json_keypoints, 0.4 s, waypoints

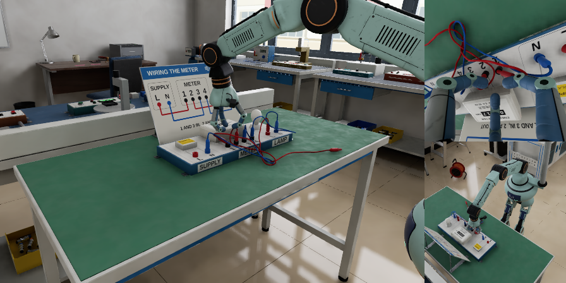R 628 -45 100, -8 -17 -98, 88 45 -15, 28, tips 0 -22 132, 19 11 132, -19 11 133. Base. Camera 27 742 423, 61 -71 -35, -76 -65 2
{"arm": {"points": [637.4, -24.8, 217.9, 607.0, -56.1, 103.6, 649.0, -34.8, 96.5], "thumb": [0.0, -21.7, 132.3], "index": [19.0, 11.1, 132.3], "middle": [-19.0, 10.7, 132.9]}, "base": [0.0, 0.0, 0.000]}

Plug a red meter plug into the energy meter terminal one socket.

{"arm": {"points": [647.0, -3.8, 221.4, 614.3, -54.8, 115.0, 647.0, -22.8, 100.5], "thumb": [0.0, -21.8, 133.1], "index": [19.1, 11.1, 132.2], "middle": [-19.4, 10.7, 132.9]}}
